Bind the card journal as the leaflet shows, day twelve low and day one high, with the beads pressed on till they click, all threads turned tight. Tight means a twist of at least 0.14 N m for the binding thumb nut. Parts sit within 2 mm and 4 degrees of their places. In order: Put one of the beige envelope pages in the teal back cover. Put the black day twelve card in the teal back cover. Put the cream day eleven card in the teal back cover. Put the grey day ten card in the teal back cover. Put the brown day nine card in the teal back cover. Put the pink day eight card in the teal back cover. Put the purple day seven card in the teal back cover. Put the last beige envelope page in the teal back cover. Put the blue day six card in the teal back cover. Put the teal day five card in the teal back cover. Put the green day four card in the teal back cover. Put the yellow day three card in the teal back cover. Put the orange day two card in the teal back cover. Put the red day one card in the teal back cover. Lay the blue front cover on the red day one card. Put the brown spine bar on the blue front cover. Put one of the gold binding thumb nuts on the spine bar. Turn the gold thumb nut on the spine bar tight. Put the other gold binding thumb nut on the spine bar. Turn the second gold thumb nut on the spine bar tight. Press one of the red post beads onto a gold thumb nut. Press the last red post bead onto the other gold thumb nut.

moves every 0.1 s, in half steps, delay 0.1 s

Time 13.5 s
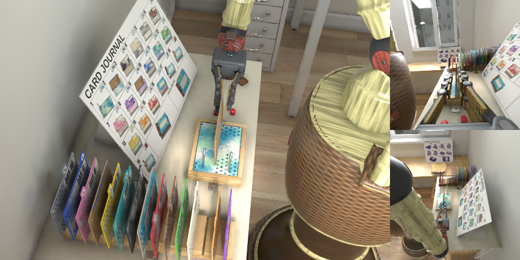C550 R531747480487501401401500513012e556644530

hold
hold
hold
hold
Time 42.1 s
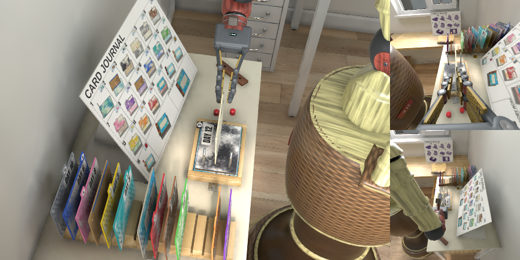C550 R531738479488546412401500513013e568611511

R502524500451500506500
R501526502446500509500
R504524501451500506500
R502516499462500505500
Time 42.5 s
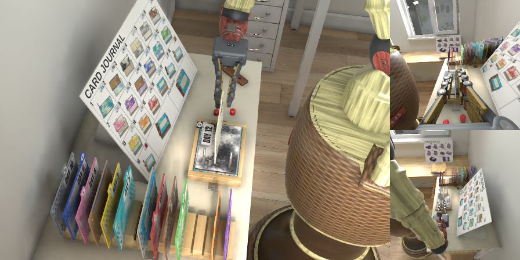C550 R530744480488513402401500512013e559635526

R503508495474502504500
R503504495487502503487
hold
R500498498498500500500
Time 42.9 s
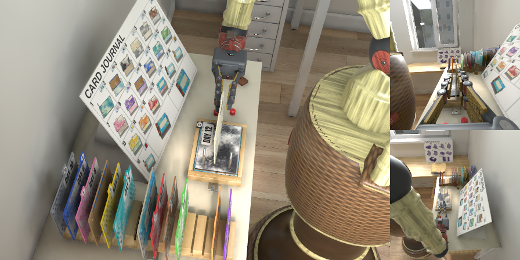C550 R531746479487500401401500513013e557644529

hold
hold
hold
R502498499
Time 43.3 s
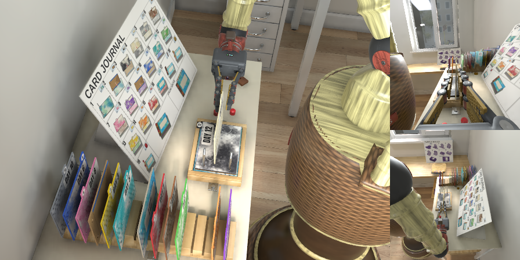C550 R531746479487500401401500513013e557645529

hold
hold
hold
hold
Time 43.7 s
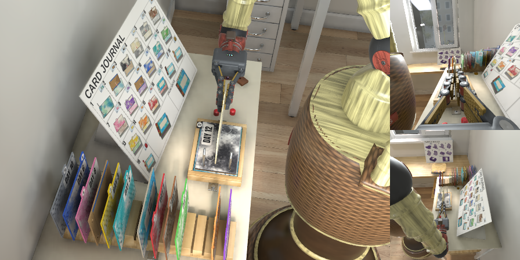C550 R531746480487500401401500513002e557645529

hold
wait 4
R499498496
hold
hold
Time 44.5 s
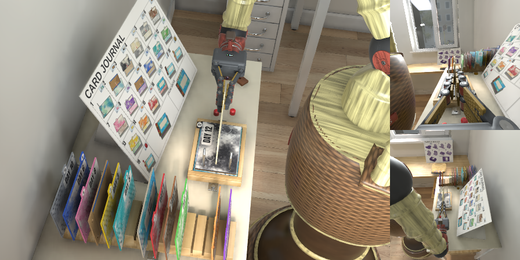C550 R530746479487499401401500513002e556645529

hold
R500488498501500488500
R500480498499500471500
R498476500499502448500
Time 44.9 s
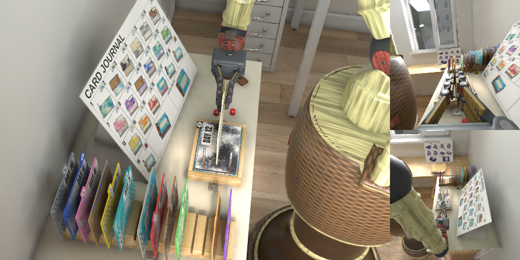C550 R530744479487501401401510513002e557642528

R498478500498502427500
R496478499497504415500
R496480499496504410500
R496480499497506408500
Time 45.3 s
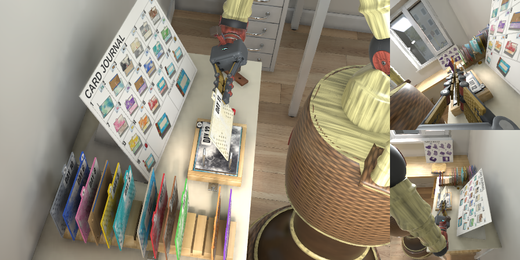C550 R529740479487506401423563514002e557635527

R496480499497508408500
R497480497499510409500
R497482497498510413500
R497486489497508431500
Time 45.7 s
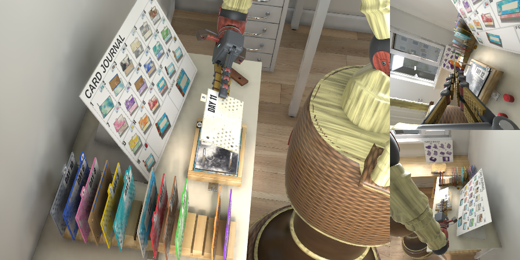C550 R528737479487513402478596516002e558628525

R496494483498506452500
R496500474501504473500
R498502477
R500502484
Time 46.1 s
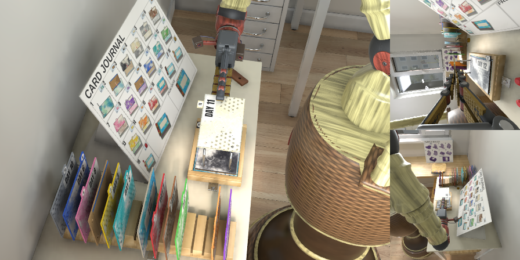C550 R527737475487516402502599515002e557626522

hold
hold
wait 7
R502500499
R502504499
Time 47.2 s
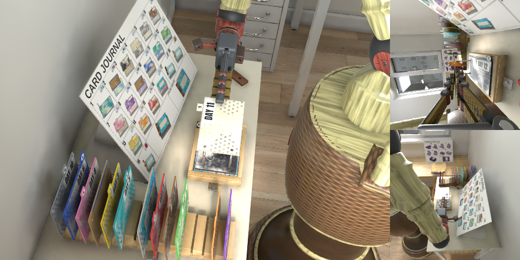C550 R527737474487516402501599516002e556626522

R502510499500502500500
R502514499
R502516499
R502514499
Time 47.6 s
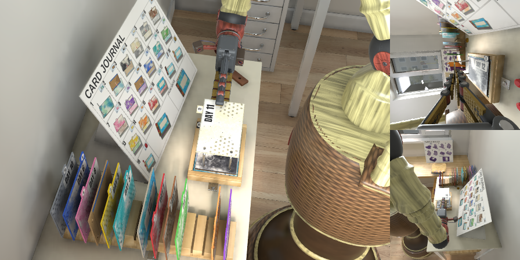C550 R527740474486515402501599515002e556629523

hold
hold
hold
R502516499
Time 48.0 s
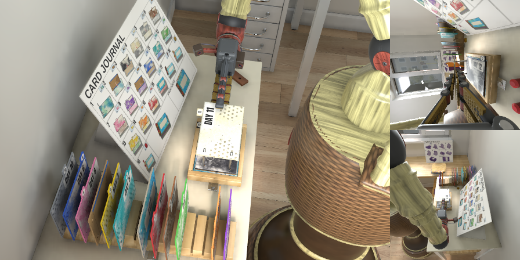C550 R527742474486516402502599515002e555630523

R500536498
R500550498
R500550500500500500500
R502538499
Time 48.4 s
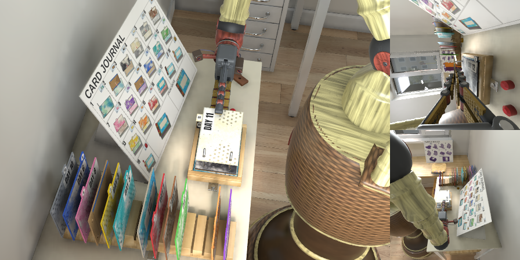C550 R527750474487515402501599515002e552639526

R502524499500500500510
R502510499502500500507
hold
hold
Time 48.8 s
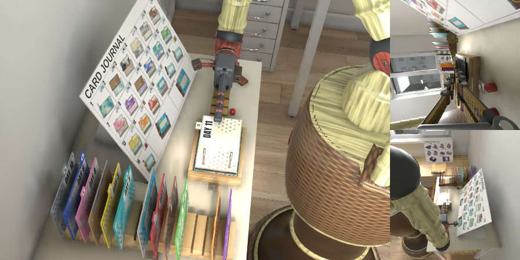C550 R527755474487515402501599515005e551642527

hold
hold
hold
hold
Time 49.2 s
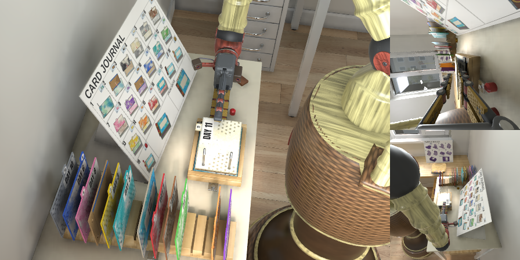C550 R527755474487516402501599515016e551642527

hold
hold
R502498499
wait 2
R503496511
R504496526
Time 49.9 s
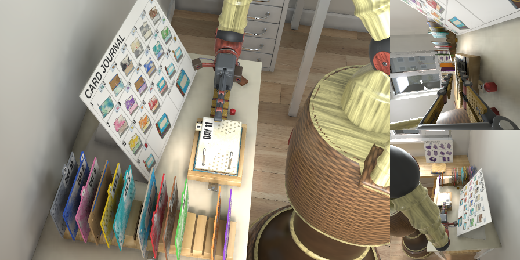C550 R527755474487516402502599515013e552642527

R506496541
R506494543502500500500
R490480514512498511500
R471466476525494523500
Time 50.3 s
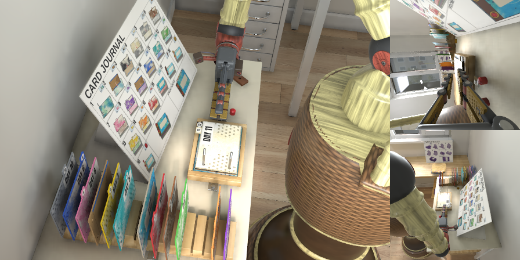C550 R528754482486517402501599517013e555640530

R452448444539486535500
R441436431547482543500
R436430428552476546500
R435428430552472546500
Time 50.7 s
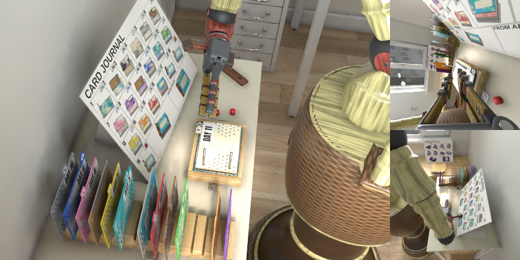C550 R517743471488540409473587542013e555614507

R433428431551468544500
R433430431552464540500
R429434432552460538500
R424436433551456536500
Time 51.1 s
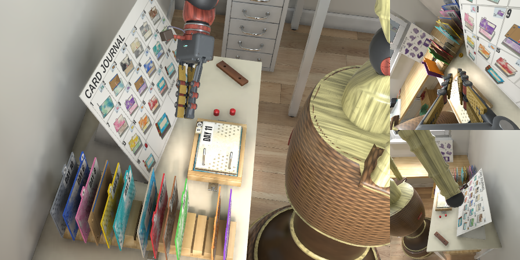C550 R503729456492569428439553558013e564593480

R418442434550450531500
R415444435549448527500
R414446434548446523500
R414448434545446520500
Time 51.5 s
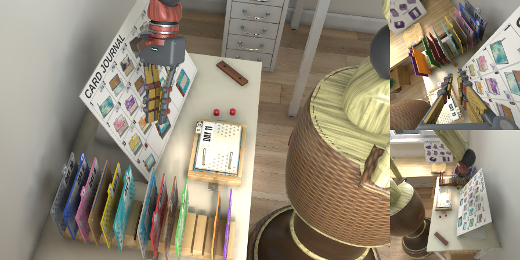C550 R486718441497590456412518543013e566587462

R412456434538452514500
R409468437531462508500
R403486444519476505500
R398502453508490502500
